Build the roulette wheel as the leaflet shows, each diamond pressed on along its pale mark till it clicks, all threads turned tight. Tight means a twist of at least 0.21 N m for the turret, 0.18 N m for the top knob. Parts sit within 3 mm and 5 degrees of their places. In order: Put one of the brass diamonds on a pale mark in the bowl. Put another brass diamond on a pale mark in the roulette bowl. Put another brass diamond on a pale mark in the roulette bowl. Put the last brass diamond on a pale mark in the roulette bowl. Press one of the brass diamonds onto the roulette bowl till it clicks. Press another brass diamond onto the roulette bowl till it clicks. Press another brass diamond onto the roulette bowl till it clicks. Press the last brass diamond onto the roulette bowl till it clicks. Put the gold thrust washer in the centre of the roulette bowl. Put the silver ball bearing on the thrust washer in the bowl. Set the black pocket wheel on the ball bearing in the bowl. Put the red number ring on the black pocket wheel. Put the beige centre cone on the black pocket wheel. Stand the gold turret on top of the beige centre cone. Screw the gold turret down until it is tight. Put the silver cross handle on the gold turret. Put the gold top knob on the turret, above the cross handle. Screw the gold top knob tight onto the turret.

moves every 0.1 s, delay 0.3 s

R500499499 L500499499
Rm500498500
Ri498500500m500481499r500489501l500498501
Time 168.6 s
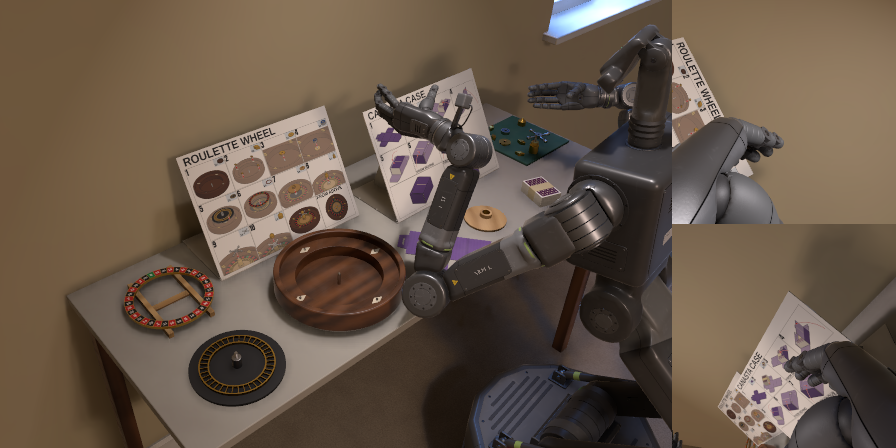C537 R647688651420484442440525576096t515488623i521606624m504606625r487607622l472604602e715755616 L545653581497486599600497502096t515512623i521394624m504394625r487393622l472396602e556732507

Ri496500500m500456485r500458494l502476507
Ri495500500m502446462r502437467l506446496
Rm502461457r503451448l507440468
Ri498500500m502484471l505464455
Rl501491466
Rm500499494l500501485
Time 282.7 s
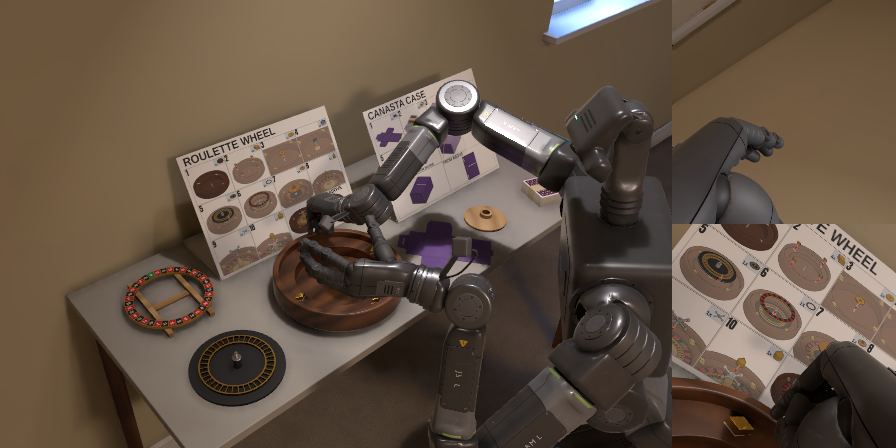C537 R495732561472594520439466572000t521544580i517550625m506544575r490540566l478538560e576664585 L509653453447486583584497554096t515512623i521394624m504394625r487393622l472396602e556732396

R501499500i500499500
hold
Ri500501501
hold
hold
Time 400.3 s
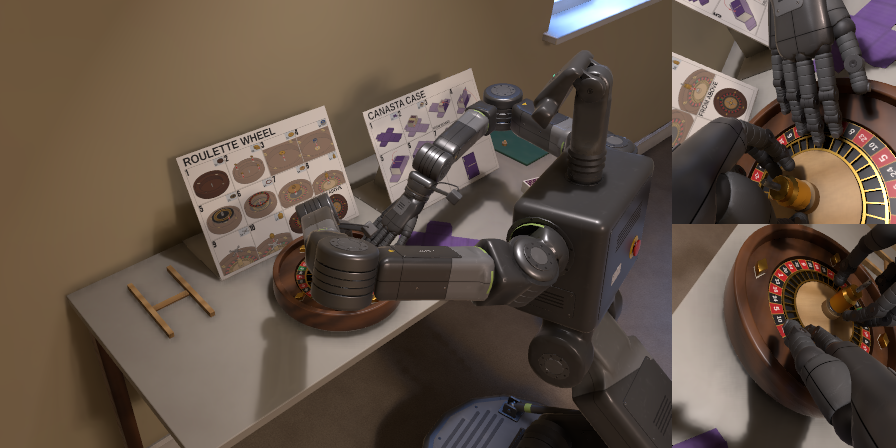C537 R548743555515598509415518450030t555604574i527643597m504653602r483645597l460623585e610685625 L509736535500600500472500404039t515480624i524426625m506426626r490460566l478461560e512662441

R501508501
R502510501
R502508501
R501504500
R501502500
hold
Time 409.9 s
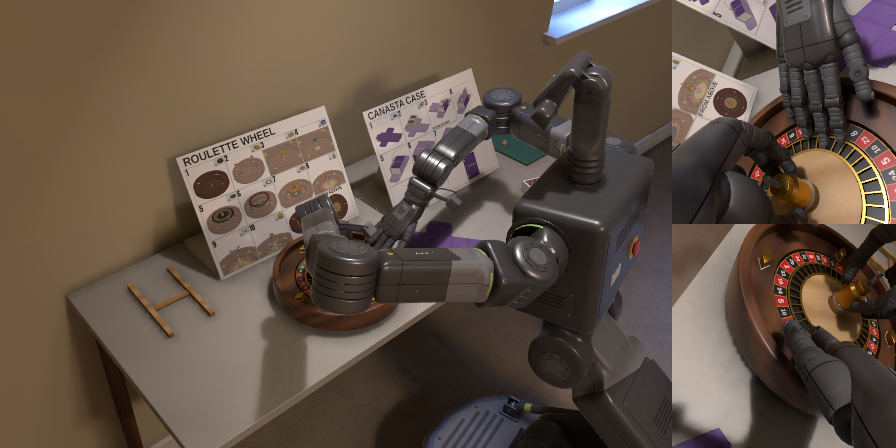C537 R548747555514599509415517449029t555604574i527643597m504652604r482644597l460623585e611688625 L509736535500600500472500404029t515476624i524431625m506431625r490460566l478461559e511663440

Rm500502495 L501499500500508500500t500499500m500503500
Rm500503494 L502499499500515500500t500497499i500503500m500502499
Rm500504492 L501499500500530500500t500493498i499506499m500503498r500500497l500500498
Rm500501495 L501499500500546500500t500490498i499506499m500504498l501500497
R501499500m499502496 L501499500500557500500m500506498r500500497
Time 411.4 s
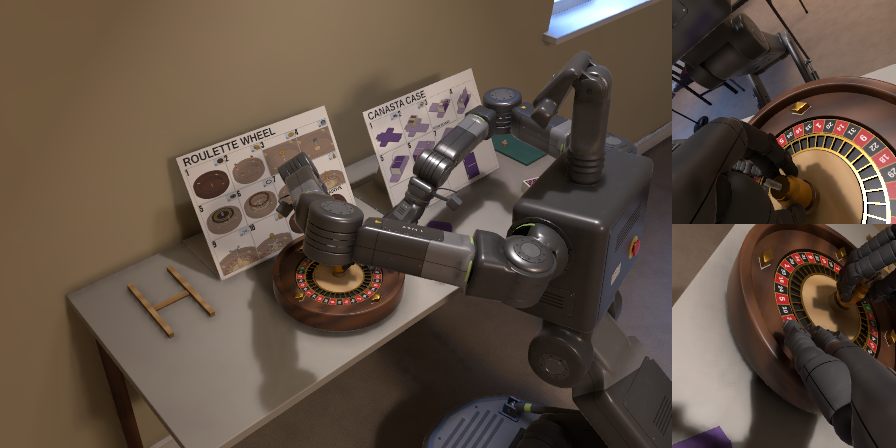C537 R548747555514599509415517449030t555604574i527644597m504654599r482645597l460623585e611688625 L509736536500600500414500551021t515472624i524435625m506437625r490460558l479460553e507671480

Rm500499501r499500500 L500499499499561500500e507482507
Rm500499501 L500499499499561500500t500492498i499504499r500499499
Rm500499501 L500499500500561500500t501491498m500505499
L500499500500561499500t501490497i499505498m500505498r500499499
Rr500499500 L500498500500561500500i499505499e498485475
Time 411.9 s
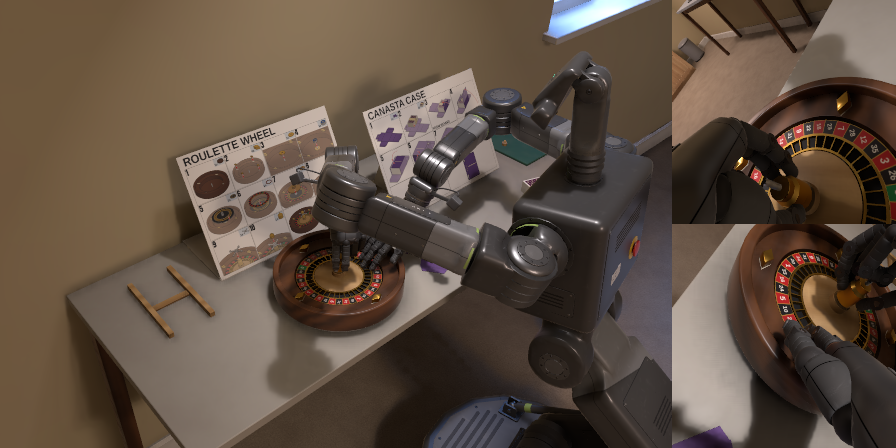C537 R548747555514599509415517449030t555604574i527644597m504654601r482645597l460623585e611688625 L509736535500600500499500600021t515472624i524435625m506437625r490458557l478458551e511662490

Rm500499501r500500499 L500499500500561500500
Rr500499500 L500499500500562500500e494496459
Rm500499501r501500500 L500499500500561500500
L500498500500561500500
L501498500500560500500
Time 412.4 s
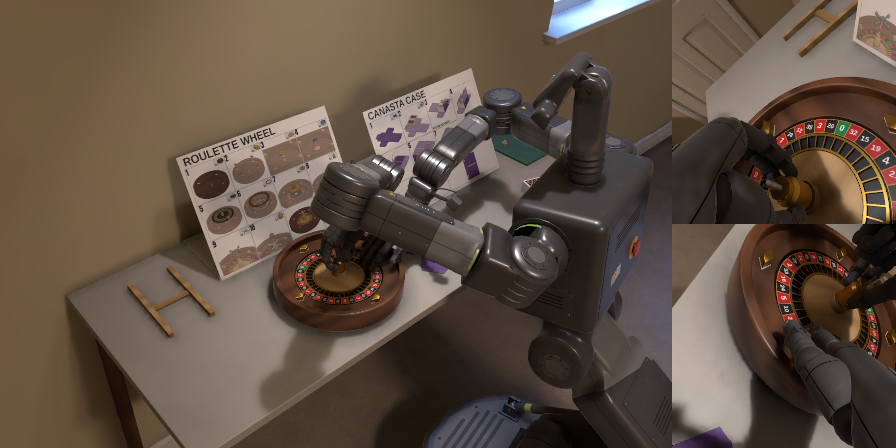C537 R548747555514599509415517449030t555604574i527644597m504654601r482645597l460623585e610688625 L509736535500600500585500552021t515472624i523435625m506438625r490457556l478458551e511655481

Rm500499501 L501499500500560500500t501490498i500504499e500517435
L501499500500557500500
Rm500499502 L501499500500552500500t500490498
L501499500500548500500
Rm500500501 L501499500500544499500e505514473
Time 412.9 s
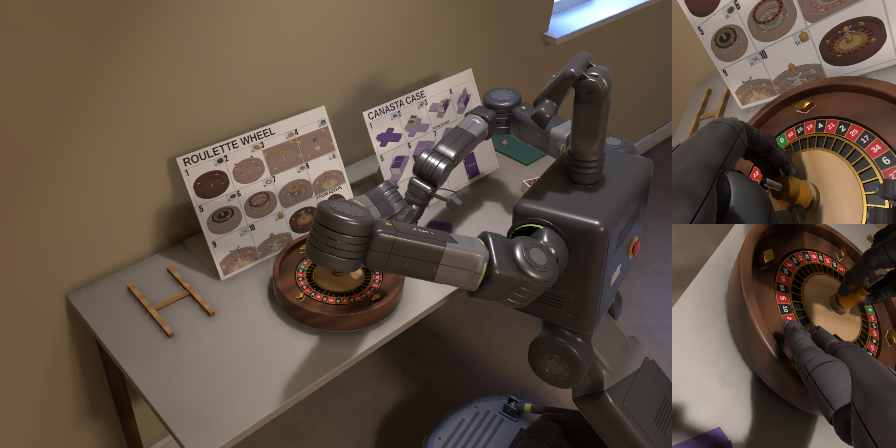C537 R548747555515599509415517449030t555604574i527643597m504653602r483645597l460623585e611688625 L509736535500600499589499455021t515472624i523435625m506438625r490457556l478458551e510658454

Rm500501500 L501499500501536500500i499505498
Rm500498502 L501499500501521500500
Rm499496504 Li499505499
Rm499500499 Lt499493498i499504499m500503499
hold
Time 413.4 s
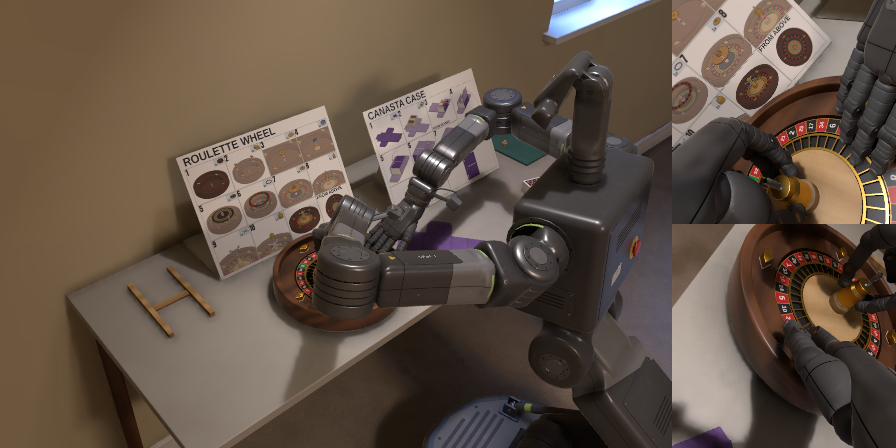C537 R548747555515599509415517449030t555604574i527643597m505654602r483645597l460623585e611688625 L509736535500600499533499405020t516472624i524435625m506437625r490457556l478458551e512665438

Rm499502497 Lt499494499i500504499
Rm499502497 Lt500497500i500502500m500501500
Rm499502497 Lt501500500i500499500m500499500
Rm500502496 L501499500500497500500t500501500
Rm500501496 L501499500500492500500t500502500i500498500m500498500
Rm500501496 L502499500499481500500t499502500i500498500m500498500e496510503
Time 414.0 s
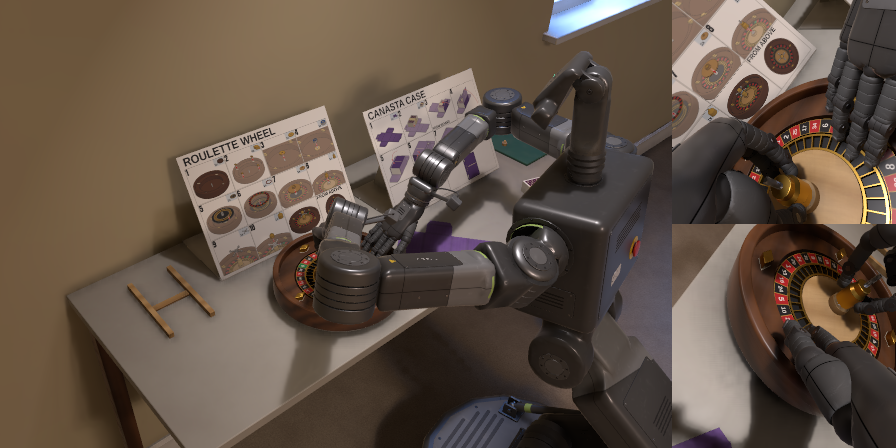C537 R548747555514599509415517449029t555604574i527643597m504652604r483645597l460623585e611688625 L509736535500600500526500403022t516472624i524434626m506437625r490457556l478458551e512665437

Rm500499499e499502500 L502499501500467500500t500504500i500496500m500496500e494516509
Rm500500499r499500500 L501499501500456501500t499505500i500495500m500493500r500500503l501502502
Rm500500501 L500497501501449501500r500501504l500501503
Rr499500501 L501498501500445501500t499503500r500502507l500502506
Rm500500502r500499502 L501499501500442501500r500501504
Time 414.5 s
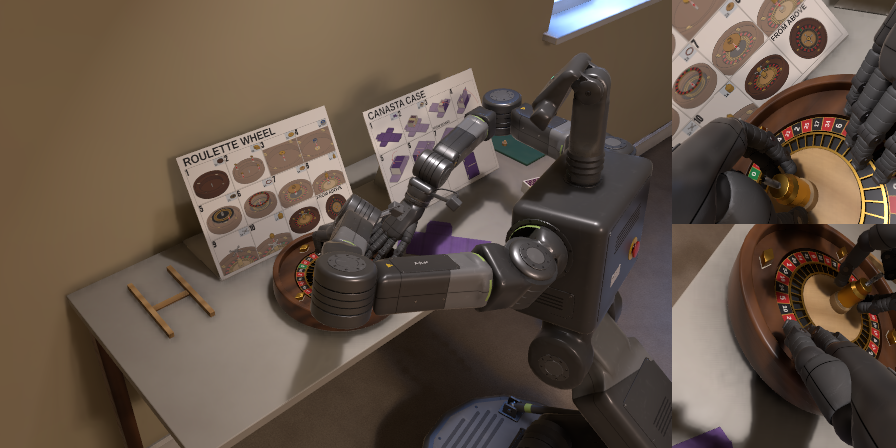C537 R548747555515599509415517450030t555604574i527643597m504653600r483645597l460623585e610689625 L509737535500600499554499416030t516476624i524430625m506432625r490457556l478458551e511668438

Rr500499501 L502499501500441501500r500499503l500500503e494494563
L502499500500441500500m501499500r500500502l501500502
L502499500499442500500r500500502e502495556
Rm500500499 L502500500499442500500e509483556
Rr500500501 L501500500498443500500r500501501l500500501e514472551
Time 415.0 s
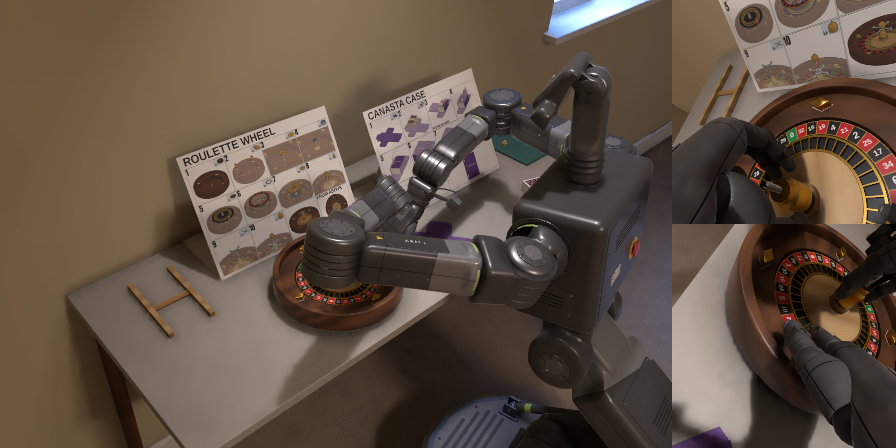C537 R548747555514599509415517449030t555604574i527643597m504654602r482645598l460623585e611688625 L509736536500600500600500494037t515479624i524427626m506427625r490458563l478460558e507668460

Rm501500500 L501498500499442501500r500501501e514476541
Rm500499501 L501498499500442500500e512487533
Rm500499501r501497503 L501498499500441500500e508496524
Rr501496504 L500498500500441500500
Rr501498502 L501500500500442500500
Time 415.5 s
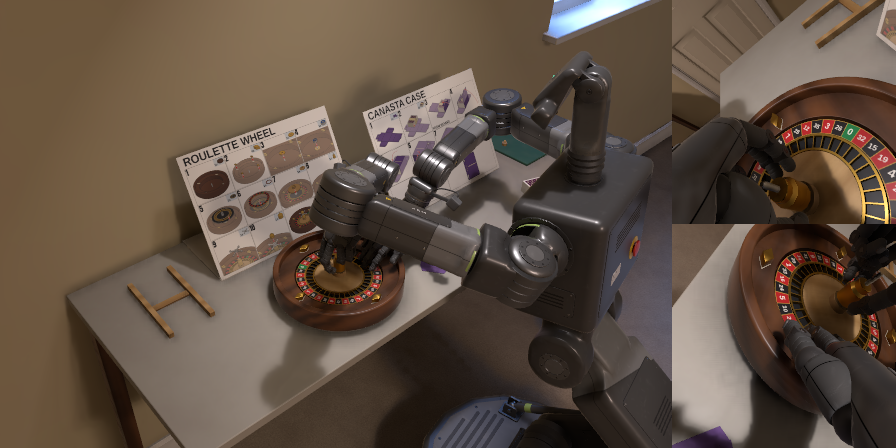C537 R548747555514599509415517449030t555604574i527643597m505654601r482645597l460623585e611688625 L509736536500600499562501578038t515480624i524427626m507427625r490460566l478461559e510660484

Rr500501499 L500499499500443501500
Rr500501498 L501499499500443501500e495511493
Rr499501498 L501499499500443500500
Rm500499501 L501499499501443500500
Rm500499502 L501499499501443500500
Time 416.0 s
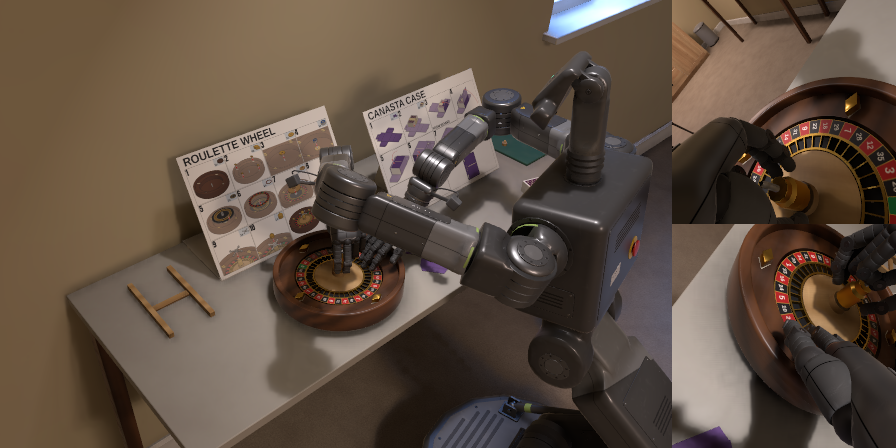C537 R548747555514599509415517449030t555604574i527643597m504653602r483644598l460623585e611688625 L509736536499600499469501595038t515480624i524427626m507427625r490460566l478461560e511662490

L500499499500443501500
Rm500499501 L501499499500443500500
Rr500500501 L501499499500442500500
L501498499501442501500
Rm500500501 L501499499501442501500
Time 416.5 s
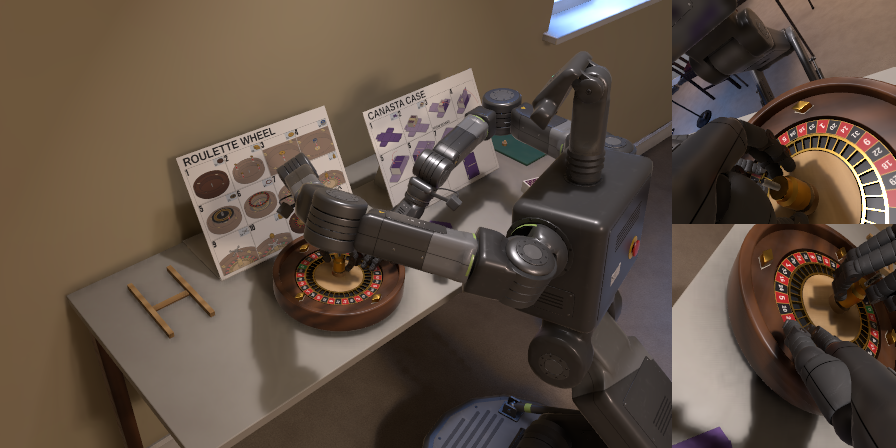C537 R548747555514599509415517450030t555604574i527643597m504653602r482645597l460623585e611688625 L509736536500600499404500529038t515480624i524427626m507427625r490460566l478461560e508666479

Rm500499501 L501499500501442501500e505489450
Rm500500501r500499501 L501499500500443500500e508493453
Rm500501499r500499500 L502498500500446500500
Rm500500501r500501499 L502499500501453500500e509497464
Rm500501499r500500499 L502498500501464501500e507497477
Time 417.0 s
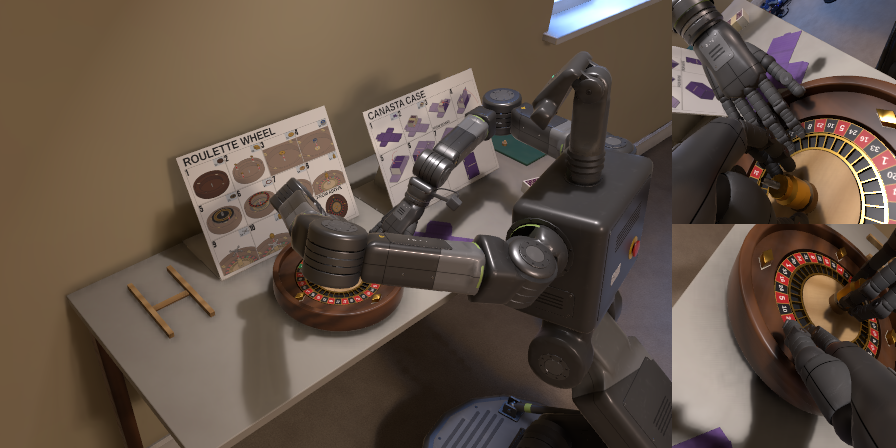C537 R548747555514599509415517450030t555604574i527643597m504653602r482645598l460623585e611688625 L509736535500600499422499437038t515480624i524427626m507427625r490460566l478461560e508664455

Rm500500499 L502499501501480500500
Rm500499500r500499500
Rm500500499 L501499500500499500500
Rm500499500 L501499500
Rm500499501r500499501
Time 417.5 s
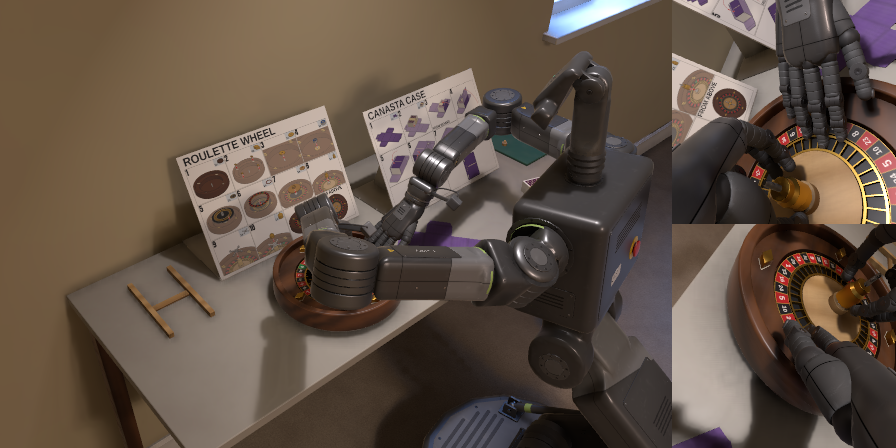C537 R548747555514599509415517450030t555604574i527643597m504654602r482645597l460623585e611688625 L509736536500600500472500404038t515480624i524427626m507427625r490460566l478461560e511662441

Rm500500501
Rm500501500r501499502
Rm500499501 Lt500496500i500504500m500504500
Lt500495500i500506500m500505500
Rr500501500 Lt500495500i500506500m500506500
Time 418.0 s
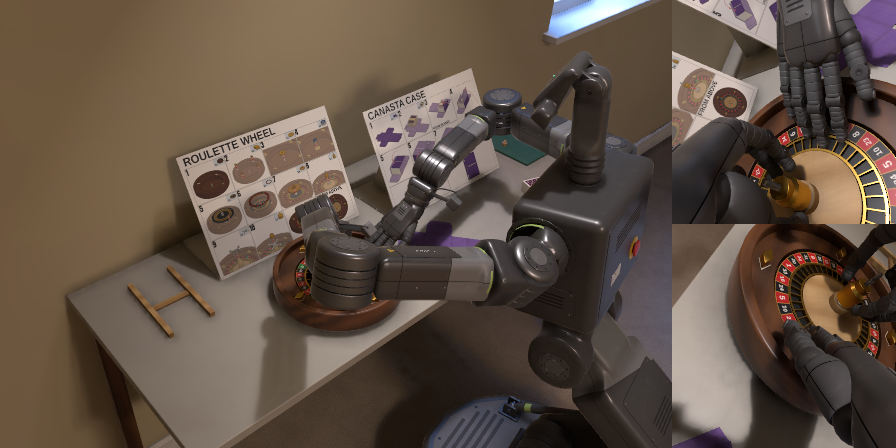C537 R548747555514599509415517449030t555604574i527643597m504654602r482644597l460623585e611688625 L509736535500600500472500404038t515480624i524427626m507427625r490460566l478461560e512662441

L501499500499501500500t500496500i500506500m500506500
Rm500499501 Lt500496500i500506500m500506500
Rm500499502r500498502 L501499500500502500500t500496500i500506500m500506500
L501499500500504500500t500499499i500502499m500501499
L501499499500510500500t500494498i499503498m499502498r500500499l500500499
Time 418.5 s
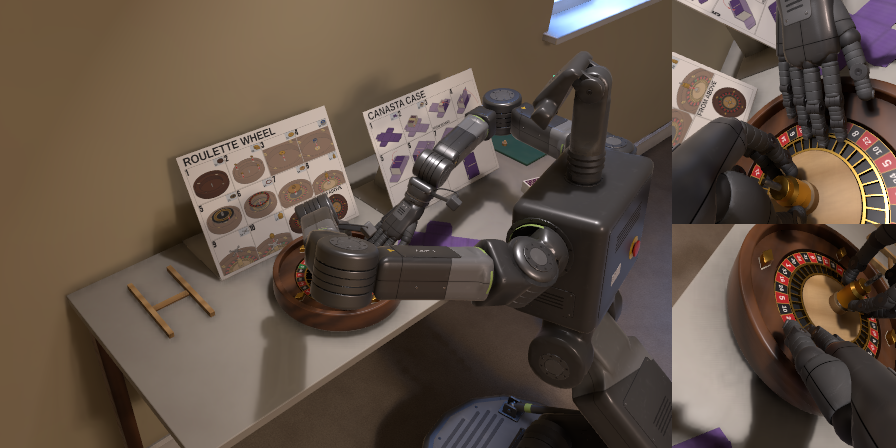C537 R548747555514599509415517450030t555604574i527643597m504653602r483645597l460623585e611688625 L509736535500600499471499404024t515474624i524435626m507434626r490460566l478461560e511662441

Rm500499501r500501498 L501499500500519500500t501490497i499505498m499504498r500500497l501500497
Rm500500499r500501498 L501499500500535500500t500489497i499507498m500505498
L501499500500550500500t500490498r500500497l501499497
Rm500499501r500500501 L501498500500559500500m500505498r500500497
L501498500500561500500l500500498
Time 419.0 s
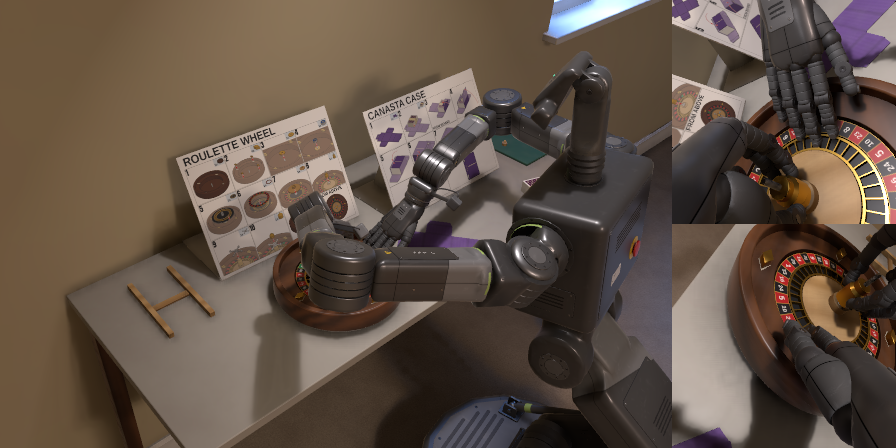C537 R548747555514599509415517449030t555604574i527643597m504653602r483645597l460623585e611688625 L509736535500600499455499411021t516472624i524436625m506436625r490460564l479461558e510664443

L502498500500562500500r500500497l500500498e495505557
Rr500497502 L501499500500562500500
Rr500496503 L501499500500562500500r500499497l500499498
Rr500499501 L501499499499562500500
L501499499499561500500e508495543
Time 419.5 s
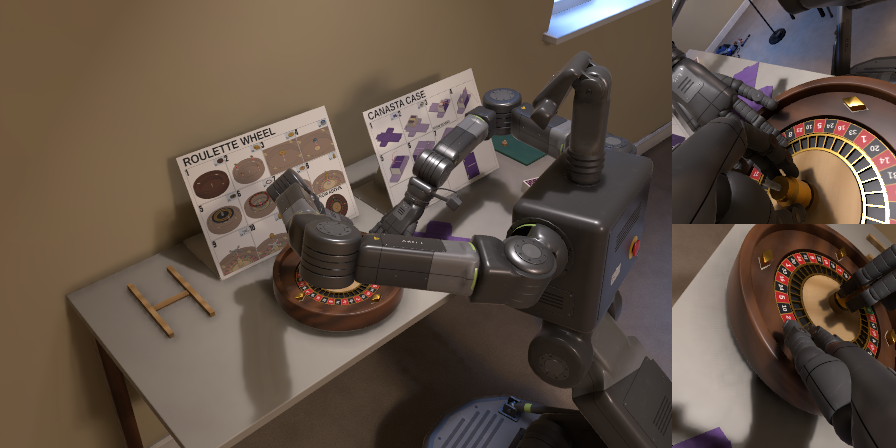C537 R548747555514599509415517449030t555604574i527643597m505653602r483646597l460623585e611688625 L509736536500600500401500487021t515472624i524436625m506436625r490460559l479460554e506671463

Rr499500500 L501498500499561500500r499499499l500499498
Rr499500499 L501498500500562500500e511481531
L501499500500561500500e512474524
L501498499500561500500r500499499e511473517
Rm499499502 L501499499499561500500
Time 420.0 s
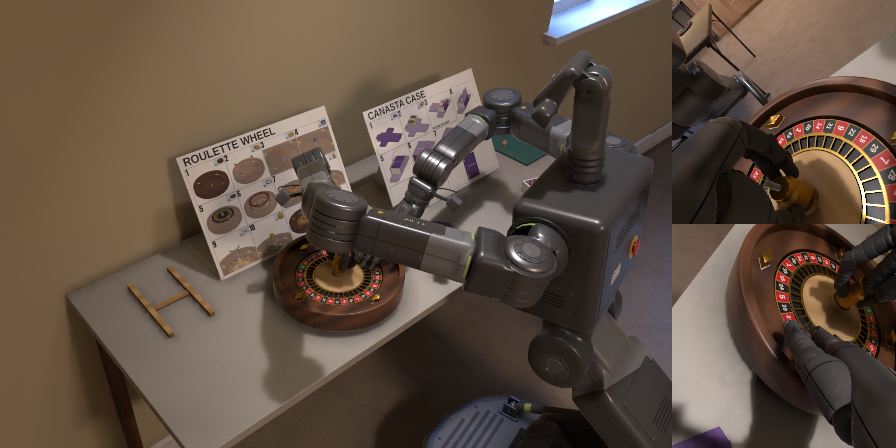C537 R548747555514599509415517449030t555604574i527643597m505653602r482645598l460623585e611688625 L509736536500600500438500579021t515472624i524436625m506436625r490458557l478459551e508670484

Rr500500501 L500499499499562500500
L500499499500560500500e503483489
L500498499500561500500
Rm500499501 L500499500500561500500e496491473
L500499500499561500500
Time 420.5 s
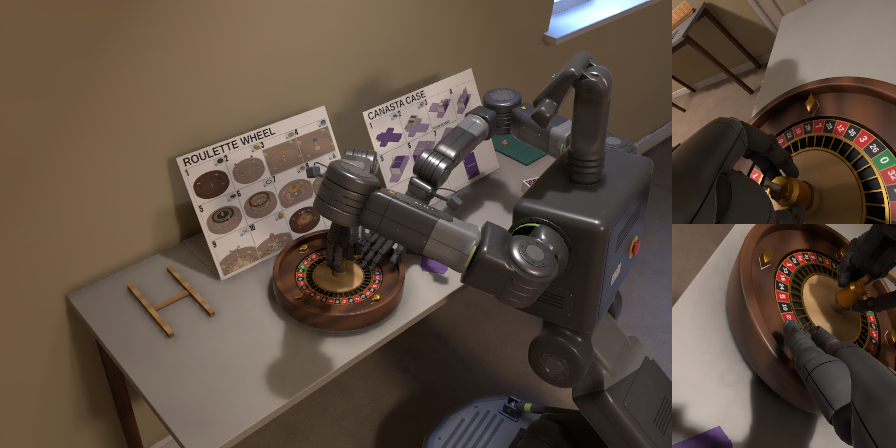C537 R548747555514599509415517449030t555604574i527644597m504654602r482645597l460623585e611688625 L509736536500600499536501593021t515472624i524436625m506436625r490458556l478458551e512660490

Rm499500500 L500499500500561500500
Rr501500500 L500498500500561500500
L501499499500561499500
Rm500499501 L501499500500562500500e497514434
Rm500499500 L501499500500561500500
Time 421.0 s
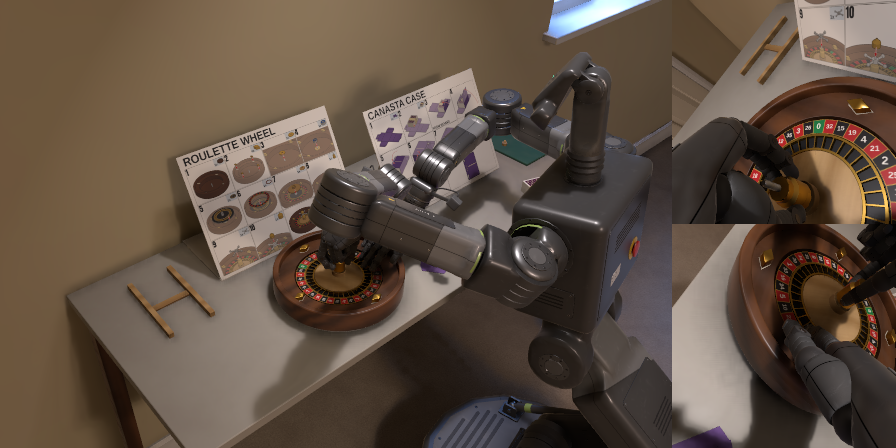C537 R548747555514599509415517449030t555604574i527643597m504654602r482645598l460623585e611689625 L509737536500600500598500518021t515472624i524437625m506436625r490458556l478458551e511655476

Rm500499501 L501499499500557500500
Rm500499500 L501499499500552500500
Rm500498501 L500499500500547500500e506511467
L500499500500541500500e503515477
Rm499497502r499500500 L500499500501530499500
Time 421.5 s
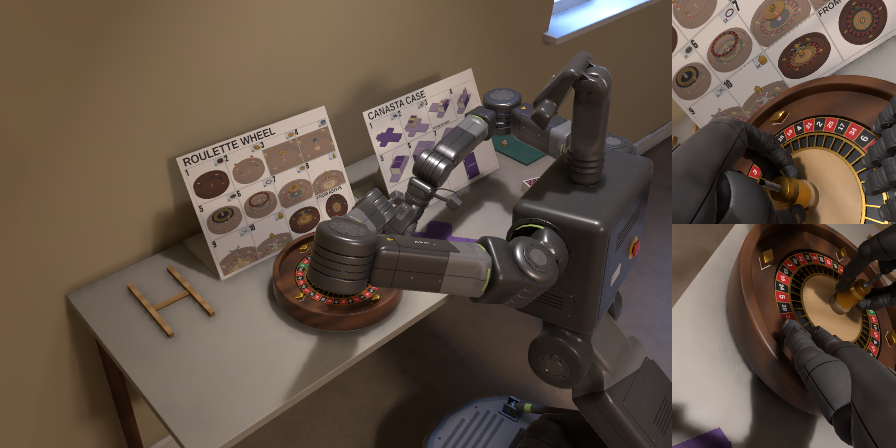C537 R548747555514599509415517449030t555604574i527643597m504653602r483645597l460623585e611688625 L509737535500600499569499428021t515472624i524436625m506436625r490458556l478458551e510659448

Rm499498502 L500498500501515499500
Rm500499501
Rm500500501
Rm500500501
Lt500493498i499504499m500503499
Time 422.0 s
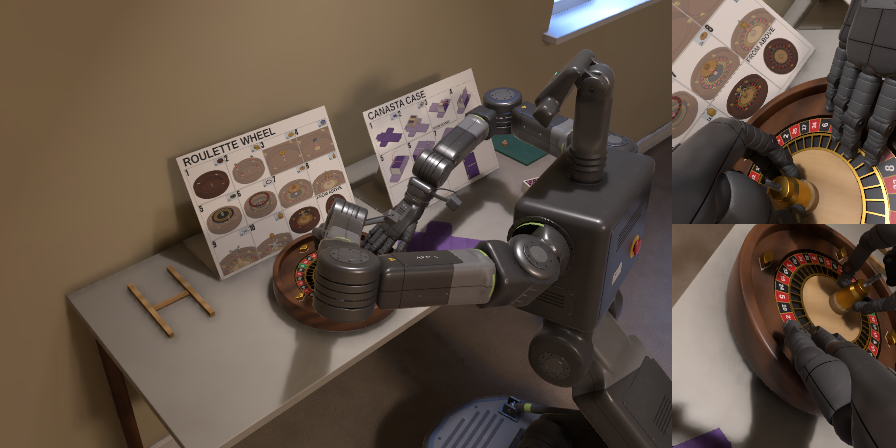C537 R548747555514599509415517449029t555604574i527643597m504652602r482645597l460623585e611688624 L509737535500600500525500403021t515472624i524436625m506436625r490458556l478458551e512664437

Rm500498502r500499500 Lt500498500i500501500m500501500
Rm500499502 L501499500500498500500t500501500i500499500m500499500
Rr500499500 L501499500500495500500t500501500i500499500m500499500
L502499500500489500500t500502500i500498500m500498500
Rm501500500 L502499500499476500500t500502500i500498500m500497500e495511505
Rr500500501 L502499500500463501500t500506500i500493500m500493500r500501502l500501501
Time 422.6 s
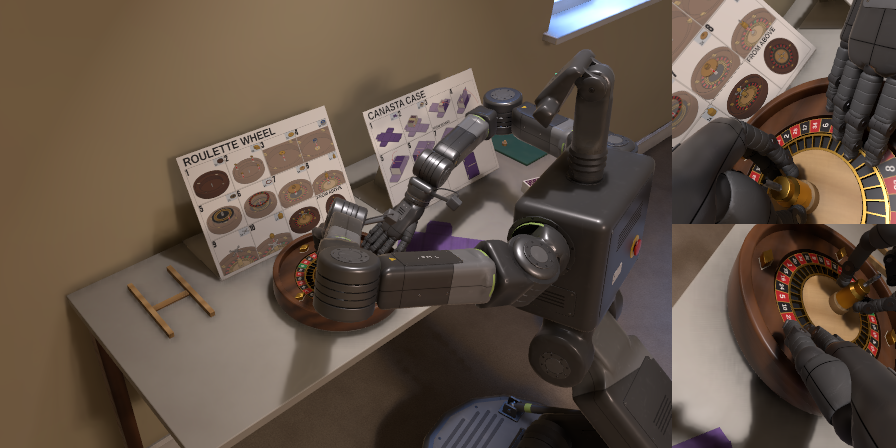C537 R548747555514599509415517449029t555604574i527643597m504653602r482645597l460623585e611688625 L509736535500600500526500404023t515473624i525435626m506435625r490458556l478458551e512664437

L501499500500453501500t500505500r500501504l500501504
Rr500501500 L501497502501446501500i499496500m500496500l501502506
L501498501500443501500r500501506l500500504
L501499501500442501500m500499500l500500503
L501499500499442501500r500501505
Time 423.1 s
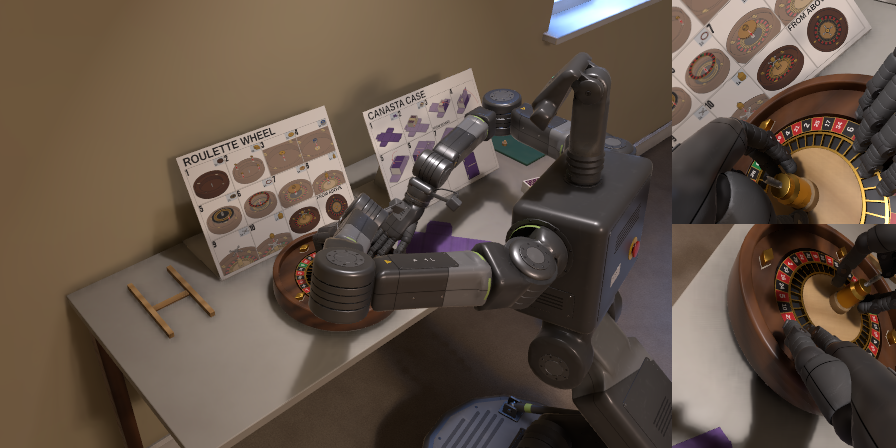C537 R548747555514599509415517450030t555604574i527643597m505653602r482644598l460623585e611689625 L509737535500600499566499425035t515478624i525429626m506429625r490459558l478459552e510667442

L502500500499442500500r500500502l500500502e499500558
L502499500499442500500r500500502l501500501e505489555
L502499500499442500500e511480553
L501498500499441500500l501501501e514476547
L501499499500442500500e513484538
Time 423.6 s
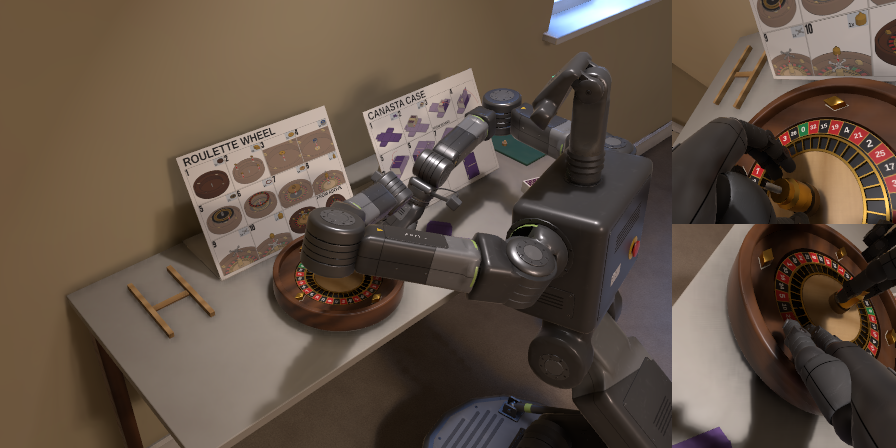C537 R548747555514599509415517450030t555604574i527643597m505653602r482645597l460623585e611688625 L509736535500600500599500511037t515480624i524427626m506427625r490460565l478460558e507667468

Rm500499500r500500499 L501499499500441501500
Rr500499500 L501498500500443501500
L501500499500442500500
Rm499498502 L500499500500443500500e498513504
Rr500501500 L500499499500442500500
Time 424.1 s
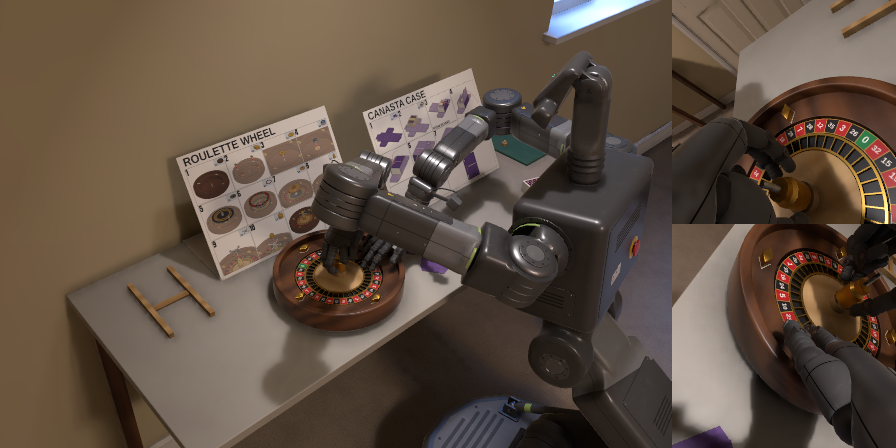C537 R548747555514599509415517450030t555604574i527643597m505654602r482645597l460623585e611688625 L509736536500600500547500588037t515480624i524427626m506427625r490460566l479461559e512659487

Rr500500501 L501499499500443500500
L501499499501442500500
Rm500499502 L501499499500443501500e493505477
L500499499500442501500
Rm500498502 L501499500500442501500
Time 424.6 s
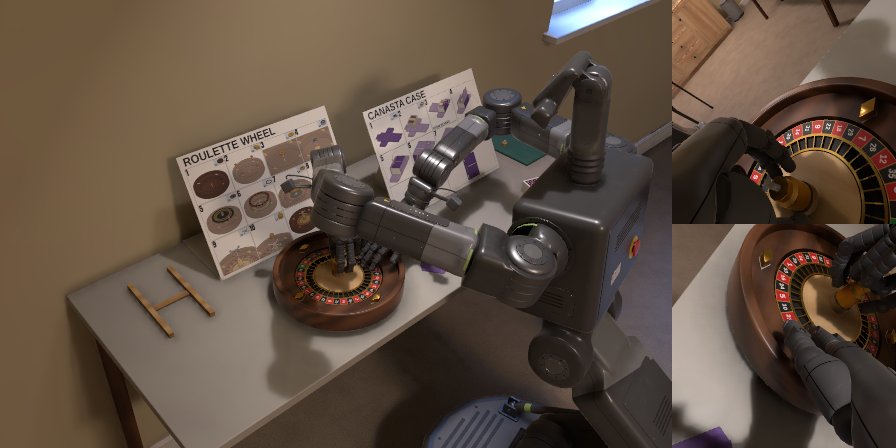C537 R548747555514599509415517449029t555604574i527643597m504653602r482646597l460623585e611688625 L509736536500600499453501588037t515480624i524427626m506427625r490460566l479461559e510666488

Rm500500501 L501499499501442500500
L501498499501443500500
L501498499501442500500
L501499500500442501500
L501499500500442501500
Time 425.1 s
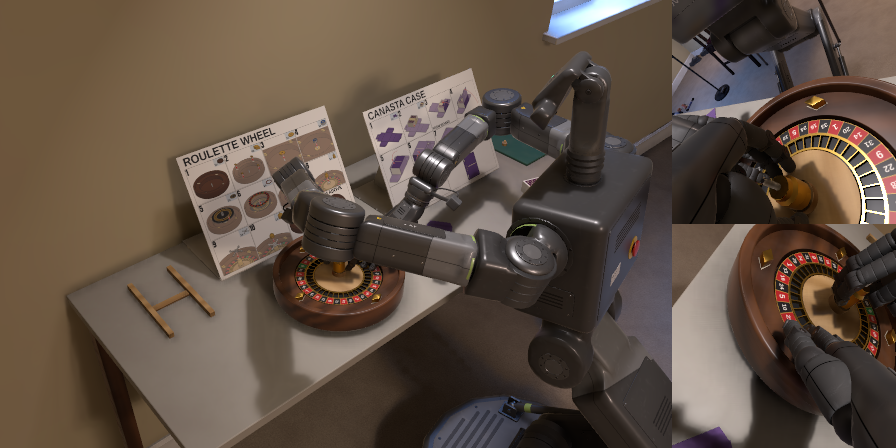C537 R548747555514599509415517449030t555604574i527643597m504653602r482645597l460623585e611688625 L509737536499600499401500512037t515480624i524427626m506427625r490460566l479461559e507667473

L501499499500442501500
Rm501500500 L502498499501448501500
Rm501500499 L503498500501457501500e509491473
L503498501501472500500
L502499501501486500500
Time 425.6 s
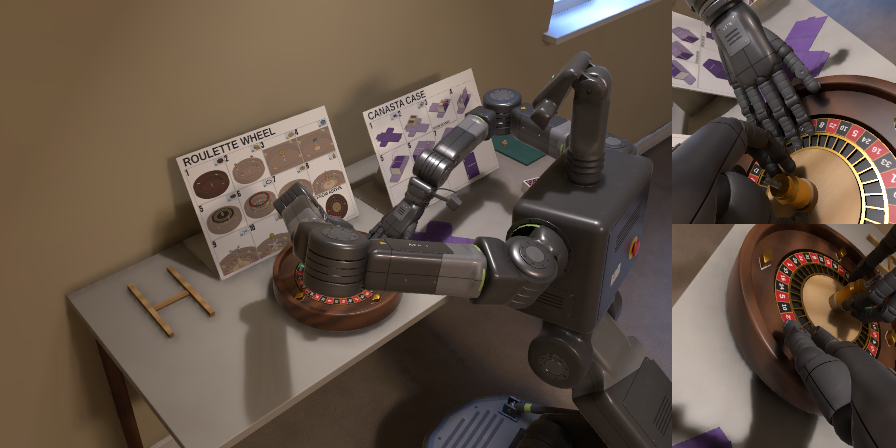C537 R548747555514599509415517450030t555604574i527643597m504654602r482645597l460623585e611688625 L509737535500600498434498425037t515480624i524427626m506427625r490460566l479461559e509664449

Rm500501498
hold
Rm500501497
Rm500501497 Lt500497500i500504500m500503500
Rm500501496 L502498501t500495500i500506500m500505500
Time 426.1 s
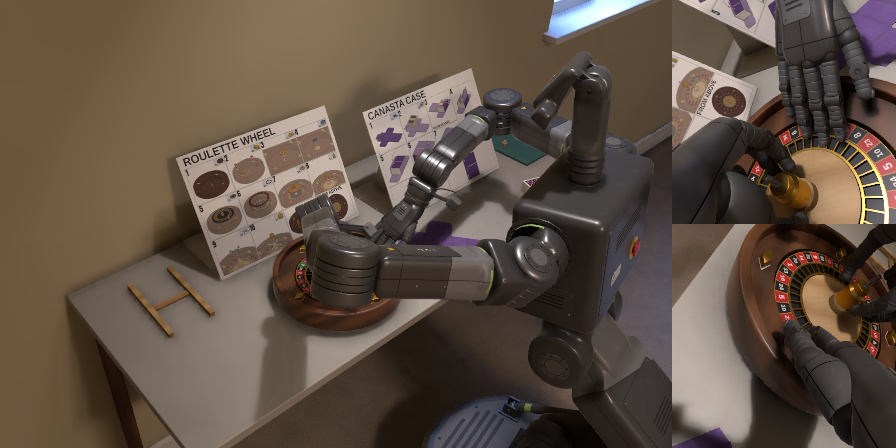C537 R548747555514599509415517450029t555604574i527643597m505652604r482645598l460623585e611688625 L509737535500600499472499404037t515480624i524427626m506427625r490460566l479461559e512661442

Rm500502496 L503499502t500495500i500506500m500505500
Rm500502495 L503499502500501500500t500496500i500506500m500505500
Rm500501499 Lt500496500i500506500m500505500
Rm500502498 L501499501500502500500t500501500i500506500m500505500
L501499500500504500500i500506500m500505500
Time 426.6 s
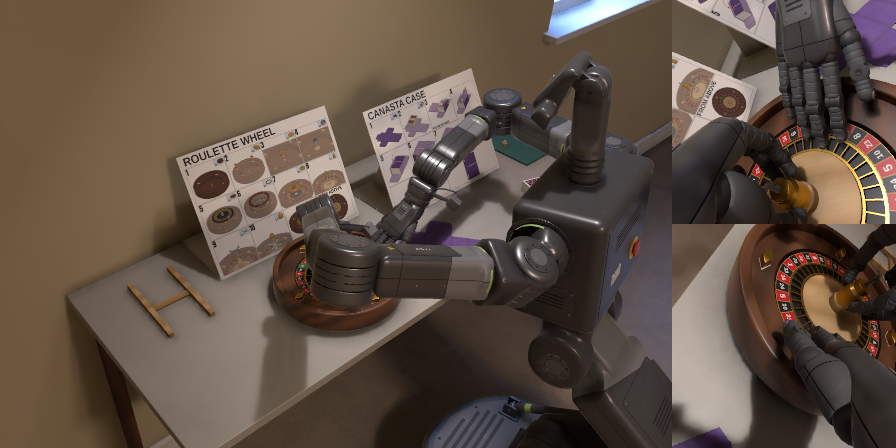C537 R548747555514599509415517450030t555604574i527643597m505654600r482645597l460623585e611688625 L510736536500600500472499404027t515475624i524434626m506432625r490460566l479461559e512661442

Rm500501499 L501499500500509500500i500501500m500506500
Rr501499500 L501499500500518500500t500497499i500503499m500501499
L501499500499534500500t500492499i499505499m500501499r500500499
Rm499500500 L501499500499549500500t500488498i499507498m500503498r500500497l500500498
L501499500500557500500t500487497i499508497m500505498
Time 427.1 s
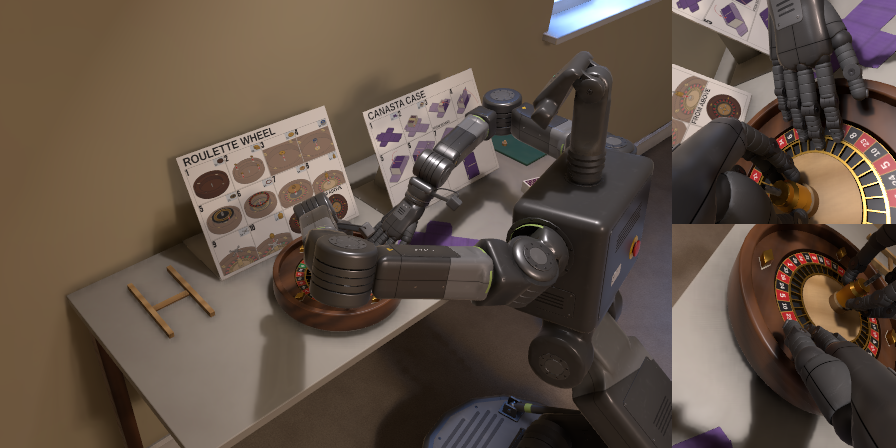C537 R548747555514599509415517449030t555604574i527644597m505654600r482645597l460623585e611688625 L510736536500600500464500407023t516477625i524439626m506438626r490460566l479461559e511662442

Rm499500500r500500501 L501499501500560499500t499488497m500506498r500500497l501500497
Rr500501500 L501499501500561499500i498508497r500500497
Rm500500501r500500501 L501499501500562500500r500500497l501499498
L501499501500562500500r500500497l500500498e503500555
Ri499499500m500499502 L501499501500562500500
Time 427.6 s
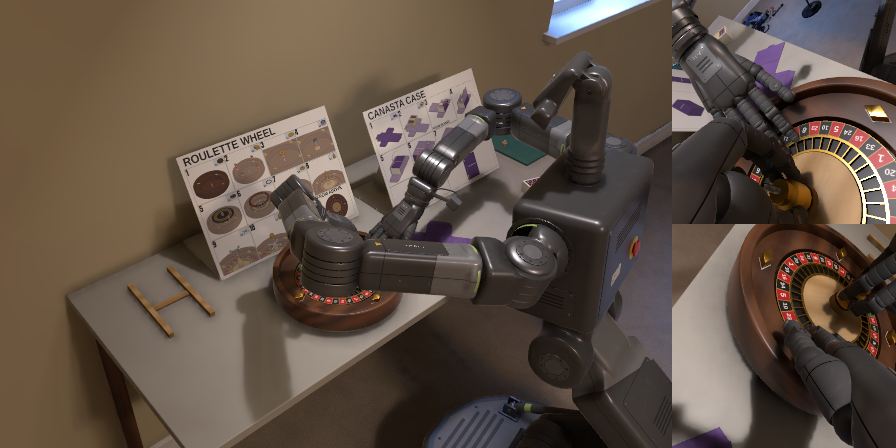C537 R548747555514599509415517449030t555604574i527644597m504654601r483645597l460623585e611688625 L510737536500600499406500465020t516474624i525440626m506438625r490460563l479461556e506670457

L501499502499561500500r500499497l500500498
L501499502499562501500e509494539
Ri500501500m500500499 L501499502500562501500e511483532
Ri501500501m500501499 L501499501500562501500r500499498l500499498e512475526
Ri501500500m499500500 L501499501500562501500e512472518
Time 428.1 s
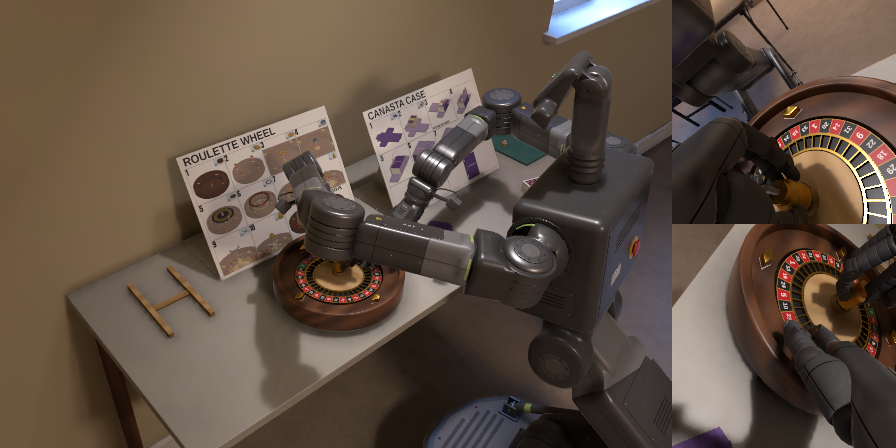C537 R548747555515598509415517449029t555604574i526642597m504653602r483645598l460623585e611688625 L510737536501600500422501562020t516474624i524439626m506438625r490460559l479460553e507671481

Rm499500500 L501499501500562501500
Rm500501499 L501499501500562500500t498489498r499499499l500499499
Rm501500499 L501499501500562500500e501483492
Rm501501499 L501499501500562500500
L501499500501562500500
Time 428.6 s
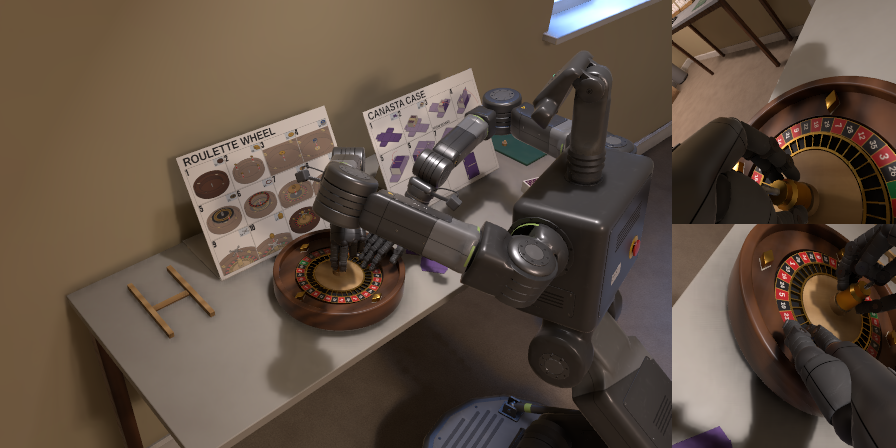C537 R548747555515598509415517450029t555604574i527643597m504653603r483645598l460623585e611688625 L510737536500600499513500599020t516474624i524439626m506438625r490458556l478459551e512661491

Rm500501499 L502499500501562500500
Rm500501498 L502499500501562500500
L502499500501562500500
Rm499501498 L502499499501562500500
Rr499501499 L502499499501563500500e496516434
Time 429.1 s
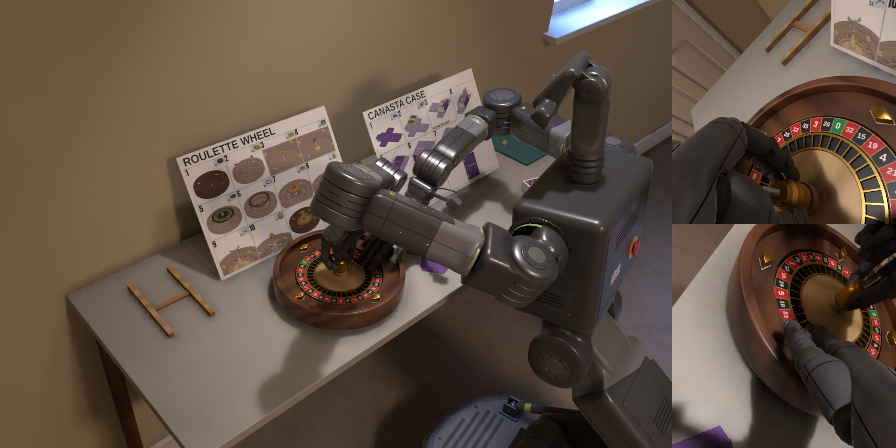C537 R548747555515598509415517450029t555604574i527643597m505653603r483645598l460623585e611688625 L509737536500600499591500540020t516474625i524439626m506438625r490458556l478458550e511655481

Rm499500500 L502499499501562500500
Rm499501499r500499500 L502499499501558500500
Rr500497502 L502499499501553500500
Rm500501499r500499500 L502499499501548500500e507509465
Rm500500501r500499501 L502499499501543499500e504514474
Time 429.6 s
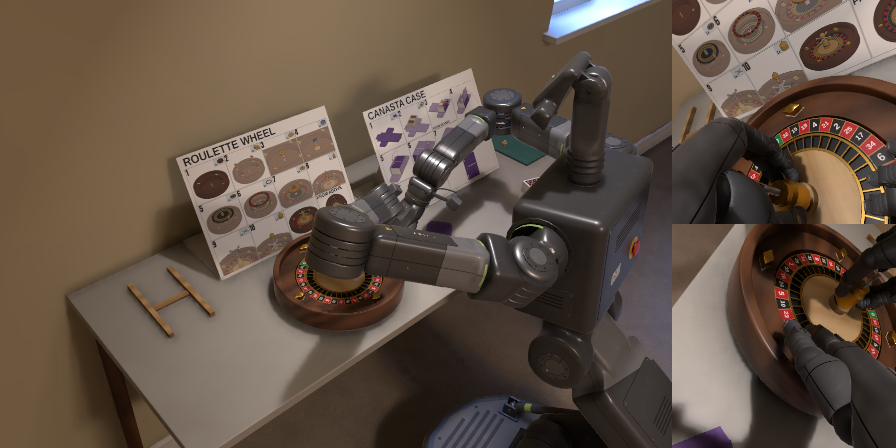C537 R548747555514599509415517449029t555604574i527643597m504653602r482646596l460623585e611689625 L509737536500600499582499443020t516474625i524439626m506438625r490458556l478458550e510658454

Rr500501500 L501499499501532499500
Rm499500500 L500499499501517500500
Rm499501498r500499501 L501499499
Rr500499501
hold
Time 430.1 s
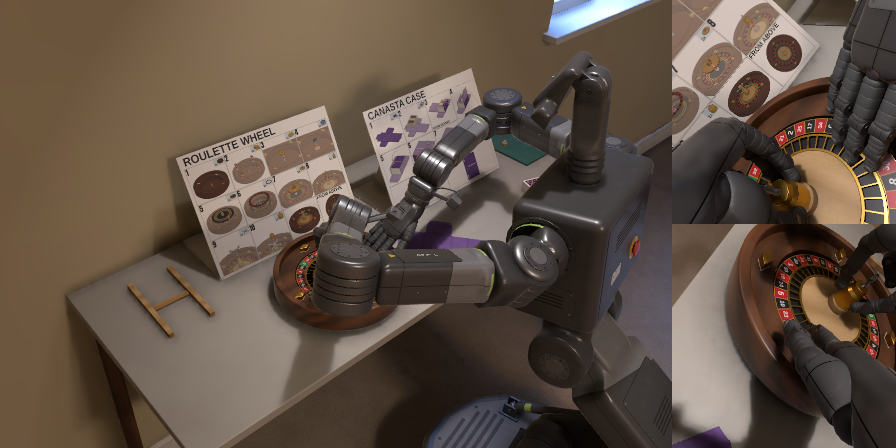C537 R548747555514599509415517449029t555604574i527643597m505653603r482646597l460623585e611688625 L510737536500600499527499404020t515474625i524439626m506438626r490458556l478458550e512663439

Rm499500501 Lt499492498i499506499m500505498r500499500
Rr500499501 Lt500497499i500502499m500502499
L501499500500499500500t500501500i500499500m500499500r500501500
Rm500501499r500499501 L501499499500495500500t500501500m500499500r500501500
Rr500499501 L502499500500490500500t500502500i499498500m500498500
Re499500500 L502499500500477500500t500503500i500498500m500498500e496513503
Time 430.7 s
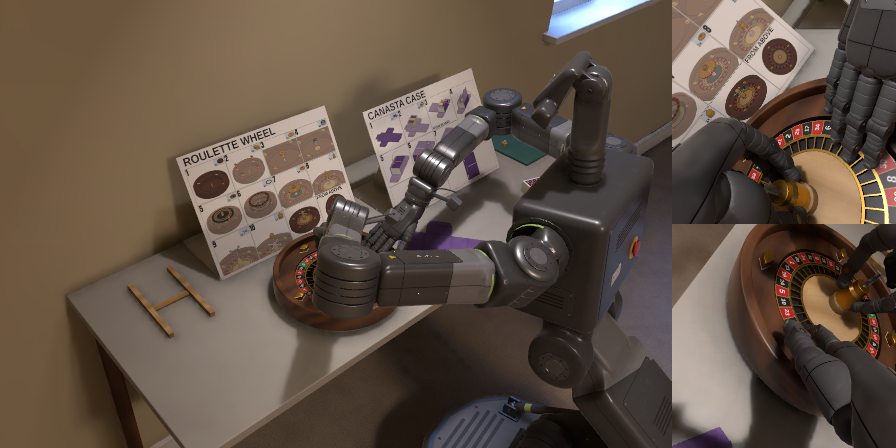C537 R548747555514599509415517449030t555604574i527643596m504654602r482645597l460623585e611688625 L510737536500600499526499403021t515474625i524439626m507437626r490457556l478458550e512664438

L501499500500464500500t500505500i500493500m500494500r500500501l500501501
L500499500501453501500t500505500i500490499m500490499r500501504l500501503
L501498501501447501500t500502500m500493499l501502506
L502498501500443501500i500496500m500497500r500501507l500500504
L502498501500441501500m500501500l500500502
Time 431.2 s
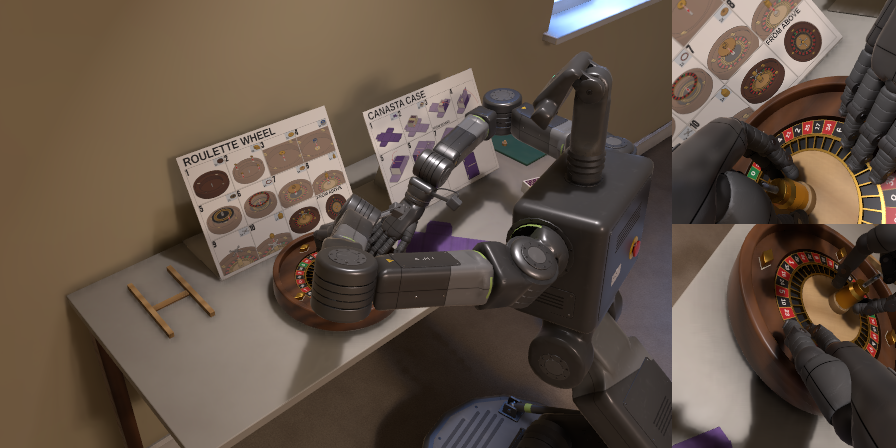C537 R548747555514599509415517450030t555604574i527643596m504654602r482645597l460623585e611688625 L510737536500600498552498414030t515478625i524434626m507432626r490458556l478459551e511667440

Rm500500498 L501498501500442501500r500500504l500500502
Rm500500498 L501499501500442500500t500499500r500500502e499501557
Rm500500499 L502500500499442500500r500500502e505493557
Rm500501497 L502500500499441500500l501500502e511481555
Rm500501497 L502499500499442500500e515475549
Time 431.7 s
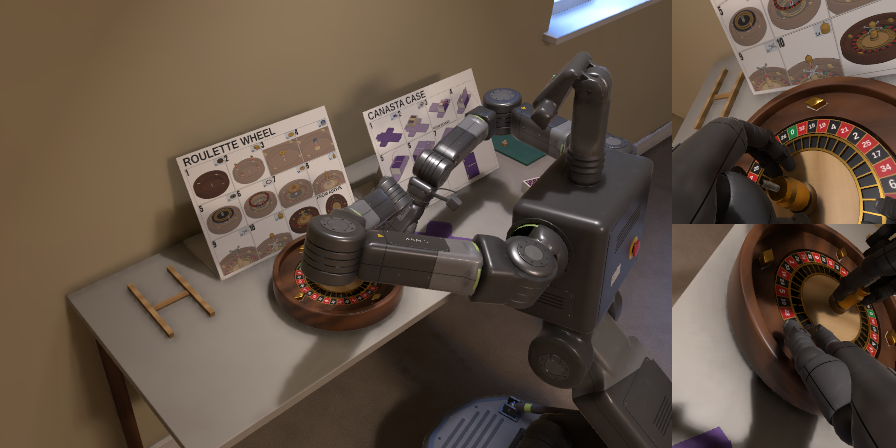C537 R548747555514599509415517449030t555604574i527643596m504654602r482645597l460623585e611688625 L510737536500600500599500490039t515480625i524426626m507427625r490460564l478460556e507667463

Rm500502495 L501497500500442500500e514481539
Rm500503494r500501500 L501498500500442500500l500501501
Rm500503493 L500498500500441501500
Ri500499501m501500500 L500499499500442500500e500513512
Ri500500501m500499502r500498502 L501499499500443500500
